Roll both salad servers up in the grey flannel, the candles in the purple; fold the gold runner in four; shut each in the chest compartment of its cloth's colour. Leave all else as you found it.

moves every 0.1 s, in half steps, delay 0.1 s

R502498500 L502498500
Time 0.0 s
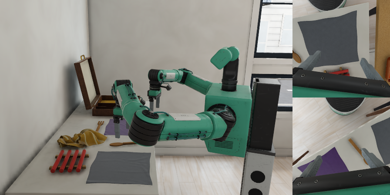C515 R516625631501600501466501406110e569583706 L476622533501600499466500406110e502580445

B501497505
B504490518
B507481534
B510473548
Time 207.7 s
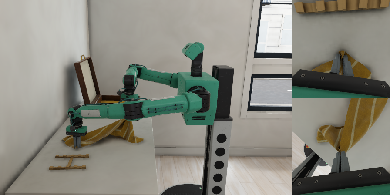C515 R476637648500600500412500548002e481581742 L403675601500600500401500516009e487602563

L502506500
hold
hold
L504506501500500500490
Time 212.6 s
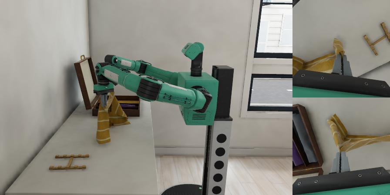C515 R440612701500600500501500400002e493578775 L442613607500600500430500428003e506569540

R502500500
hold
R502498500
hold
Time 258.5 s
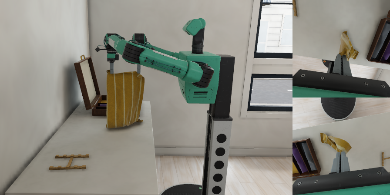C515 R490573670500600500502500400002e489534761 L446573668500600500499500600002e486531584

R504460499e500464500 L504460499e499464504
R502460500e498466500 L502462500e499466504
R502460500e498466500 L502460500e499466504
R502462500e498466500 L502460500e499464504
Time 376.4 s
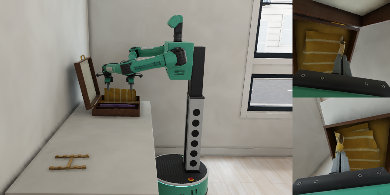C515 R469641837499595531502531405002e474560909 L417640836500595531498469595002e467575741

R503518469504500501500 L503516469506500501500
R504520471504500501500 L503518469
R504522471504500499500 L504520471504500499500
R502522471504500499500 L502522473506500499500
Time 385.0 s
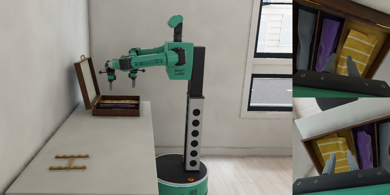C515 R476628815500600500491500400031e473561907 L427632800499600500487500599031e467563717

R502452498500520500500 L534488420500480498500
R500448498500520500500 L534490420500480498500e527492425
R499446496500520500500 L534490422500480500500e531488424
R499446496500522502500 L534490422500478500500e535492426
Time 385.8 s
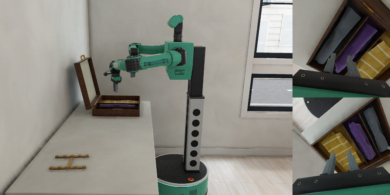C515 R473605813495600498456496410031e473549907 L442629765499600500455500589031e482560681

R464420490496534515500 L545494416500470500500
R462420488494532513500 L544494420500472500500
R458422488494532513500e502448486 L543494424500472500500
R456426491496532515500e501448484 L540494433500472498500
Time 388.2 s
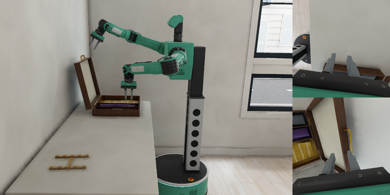C515 R386544800451587499413451497034e467521874 L472627704500600501400500501031e538556641

R480500503
hold
hold
R505498503500500500500
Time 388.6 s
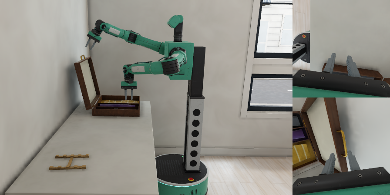C515 R380544800450586499414450498034e467521870 L472627703500600501400500498031e539556640

hold
hold
L501498504
R505496505 L501498506
hold
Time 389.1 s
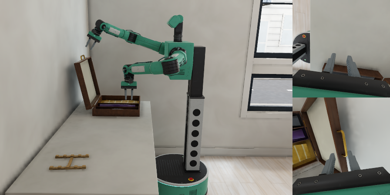C515 R380545800450587499413450498034e467521870 L472627704500600501400500498031e539556640

hold
hold
R496504503
R488510502
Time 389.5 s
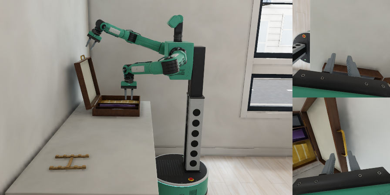C515 R380544801450587499413450498034e467521871 L472627704500600501400500498031e539556640

R482516503
R478518503
R478520503
R480522503
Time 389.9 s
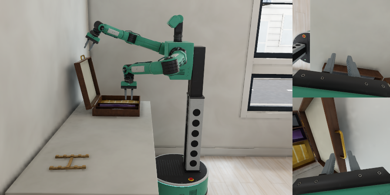C515 R376548801450587499413450498034e466523868 L472627704500600501400500498031e539556640

R481524505
R483522505
R484524503
R484526503498500500497
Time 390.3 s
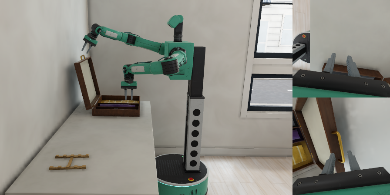C515 R371553801450587499413450498034e465526865 L472627704500600501400500498031e539556640

R484526503
R486524502500500500500
R488524502
R492522503
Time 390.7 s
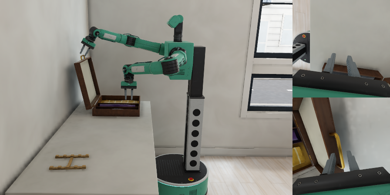C515 R367559801450587499413450498031e464530862 L472627704500600501400500498031e539556640

R496516503
R497510505
R501506504
hold
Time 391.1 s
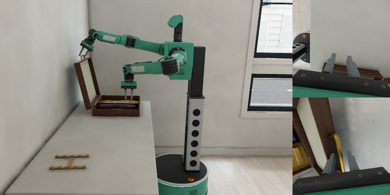C515 R365563801450587499413450498031e464532861 L472627704500600501400500498031e539556640

R504498501
hold
hold
hold
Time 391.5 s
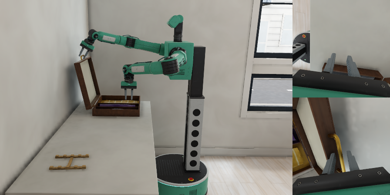C515 R365564801450587499413450498031e464532861 L472627704500600501400500498031e539556640

R503498504500500500489
hold
hold
hold
R505498503500500500492
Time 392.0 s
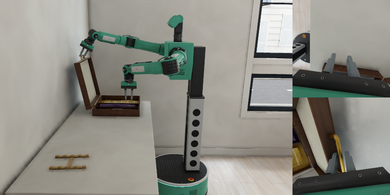C515 R365564801450587499413450498020e464532861 L472627704500600501400500498031e539556640

hold
hold
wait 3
R517494503
R533488503500500502500
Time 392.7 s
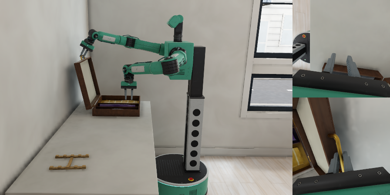C515 R365564801450587499413450498012e464532861 L472627704500600501400500498031e539556640

R549484504499500504500
R559484505
R564486506500502502500
R563488504500502502500
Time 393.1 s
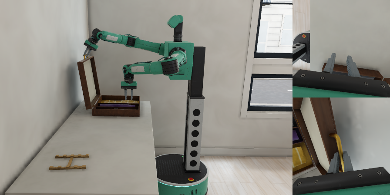C515 R374561801449586499414449498012e465530871 L472627704500600501400500498031e539556640

R563492502500500502500
R563494502
R563496502500500500500
R563498502500500502500
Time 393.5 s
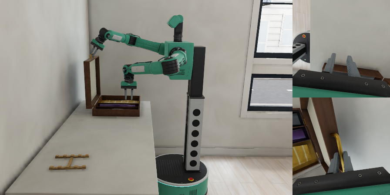C515 R388560801447585499415447499012e467528881 L472627704500600501400500498031e539556640

R563500502
R563502504500500502500
R561504504
R561506502
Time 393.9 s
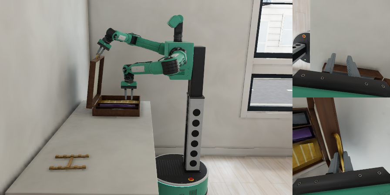C515 R401560801445584499416445499012e468527888 L472627704500600501400500498031e539556640

R561508502500500502500
R561508502
R561510504
R561514502498500502500
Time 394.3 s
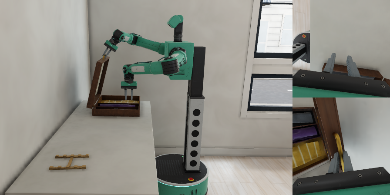C515 R414562802444583499417444499012e470527892 L472627704500600501400500498031e539556640

R559516503
R558518505500500502500
R559520503e503498506
R559522501
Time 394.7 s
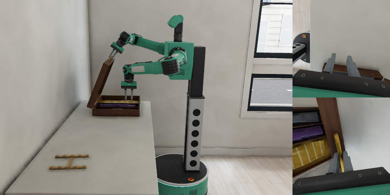C515 R427566802442582499418442499012e471527896 L472627704500600501400500498031e539556640

R557522503500500502500
R555522503
R551522502500500502500
R543522503
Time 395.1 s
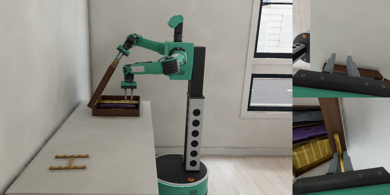C515 R440571802441581499419441499012e471528897 L472627704500600501400500498031e539556640

R533518503
R523512502
R514506502
hold
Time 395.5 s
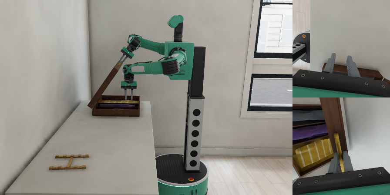C515 R447575802441581499419441499012e471529896 L472627704500600501400500498031e539556640

hold
hold
R512506502500500502500
R527514504
R539524504498500502500
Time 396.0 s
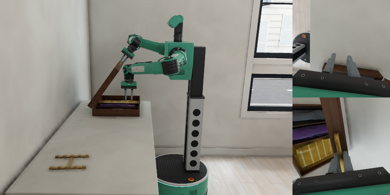C515 R448576802441580499420441499012e470529896 L472627704500600501400500498031e539556640

R547530503499500504500
R549536502
R547538503500500502500
R547540503
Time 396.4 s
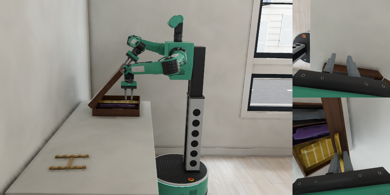C515 R458583802439579499421439499012e469532894 L472627704500600501400500498031e539556640

R545540503500502502500
R545542503
R543544501
R541544502e490522475
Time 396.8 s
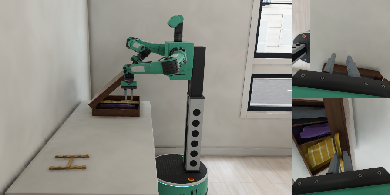C515 R467592803438578499422438499012e467537889 L472627704500600501400500498031e539556640

R541546502e491502471
R539548502e493492467
R537546502e491508471
R535548503e490530475
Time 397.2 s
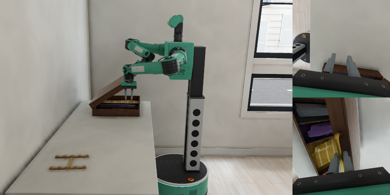C515 R476603803438578499422438499012e465538882 L472627704500600501400500498031e539556640

R533552503e491534471
R531552501e492510463
R531552501e493506459
R529552502e494522464
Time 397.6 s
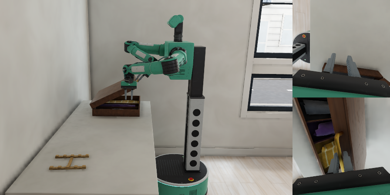C515 R483614803438578499422438499012e463543874 L472627704500600501400500498031e539556640

R527554502e494540475
R525554502
R523554502
R519550503
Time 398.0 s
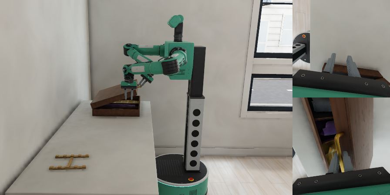C515 R489626803438578499422438499012e462551866 L472627704500600501400500498031e539556640

R514542502
R511532502
R509524503
hold
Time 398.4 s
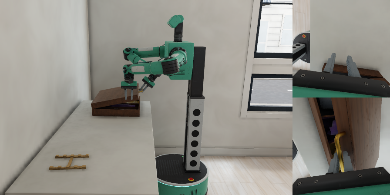C515 R492636803438578499422438499013e462560863 L472627704500600501400500498031e538556640

R502502502
hold
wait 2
R502502502
R504506501
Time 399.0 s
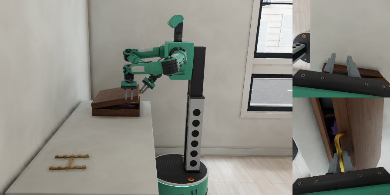C515 R492638803438579499421438499013e462561862 L472627704500600501400500498031e538556640

R507508503
R507508503
R507508503
R507510503
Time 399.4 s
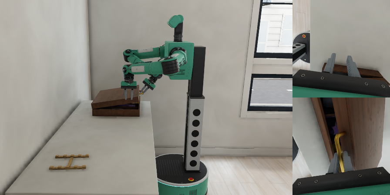C515 R493640803438578499422438499012e463563861 L472627704500600501400500498031e538556640

R505510503
R502508502
R502508502500500500500
R502510502
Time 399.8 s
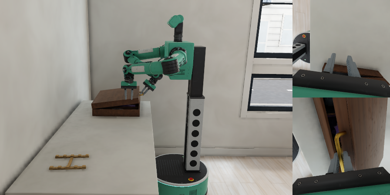C515 R494643803438579499422438499013e463565861 L472627704500600501400500498031e539556640

R502510502
R502508502500500500500
R502508502
R502510502
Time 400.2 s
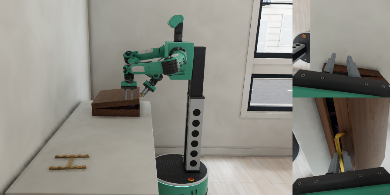C515 R494645803438579499421438498013e463567860 L472627704500600501400500498031e538556640

R502510502
R502508502
R502508502
R502510502
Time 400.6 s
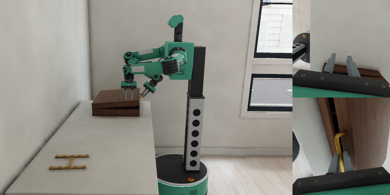C515 R495648803438579499421438498013e463569860 L472627704500600501400500498031e538556640

R502510502
R502508502
R502508502
R502510502
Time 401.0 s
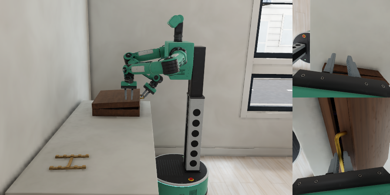C515 R495650803438579499421438498013e464571859 L472627704500600501400500498031e538556640

R502510502
R502508502
R502508502
R502510502
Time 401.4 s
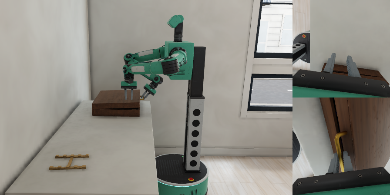C515 R495652803438579499421438499013e464572859 L472627704500600501400500498031e538556640

R502510502e499500496
R502510502
R502508502
R502508502
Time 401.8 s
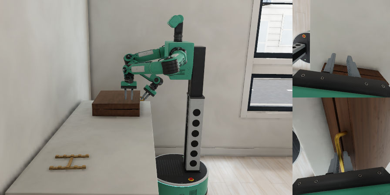C515 R495655803438579499421438498012e464573858 L472627704500600501400500498031e538556640

R502508502
R502506502
hold
hold
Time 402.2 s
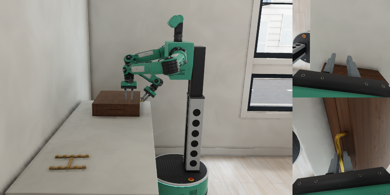C515 R495657803438579499421438499012e465575858 L472627704500600501400500498031e538556640

R503500504500500500507
hold
R500498502
hold
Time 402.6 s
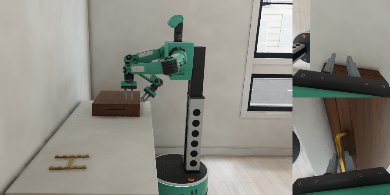C515 R496657803438579499421438498019e465575858 L472627704500600501400500498031e538556640

hold
R504498501
R512490502500500498500
R521482503499500494500
